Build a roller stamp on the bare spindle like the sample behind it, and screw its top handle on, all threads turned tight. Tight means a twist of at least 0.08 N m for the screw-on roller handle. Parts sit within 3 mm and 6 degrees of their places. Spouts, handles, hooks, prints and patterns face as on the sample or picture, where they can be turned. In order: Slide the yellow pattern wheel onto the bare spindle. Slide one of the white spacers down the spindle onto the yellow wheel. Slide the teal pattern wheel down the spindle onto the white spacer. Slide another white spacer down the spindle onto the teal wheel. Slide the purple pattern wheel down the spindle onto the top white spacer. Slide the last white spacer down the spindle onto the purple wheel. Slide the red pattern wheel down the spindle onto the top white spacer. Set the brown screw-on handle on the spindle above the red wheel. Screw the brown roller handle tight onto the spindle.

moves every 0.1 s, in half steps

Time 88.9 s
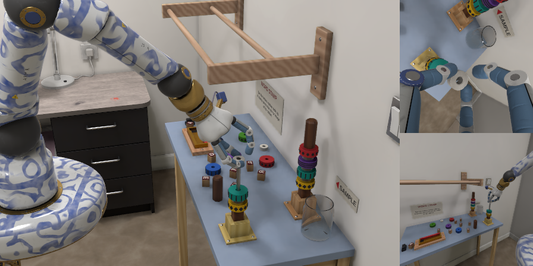C527 R524637494560579508551470420026t500477646i516509644m480512647e430538457

R500510500
R500510498
R500510500
R500510500
R500508500
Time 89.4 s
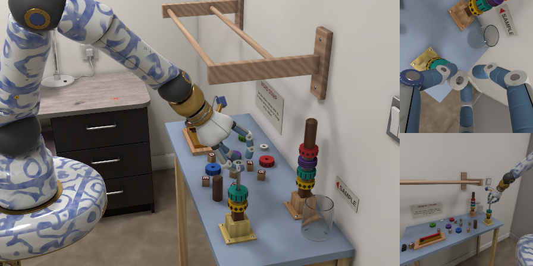C527 R524640494560579508551469420026t500477646i516509644m480512647e432539458

R500506500
hold
hold
hold
R500510500
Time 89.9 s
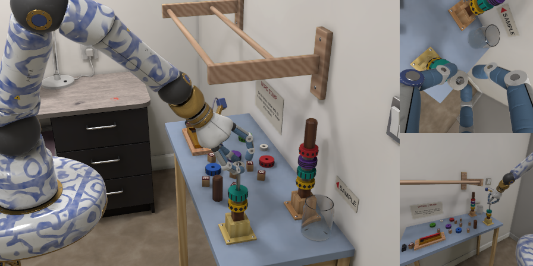C527 R524641494560579508551469420026t500477646i516509644m480512647e432539457

R500520500500500502500
R500526500498500504500
R500530500498500506500
R500530500499500508500
R502530498499500510500
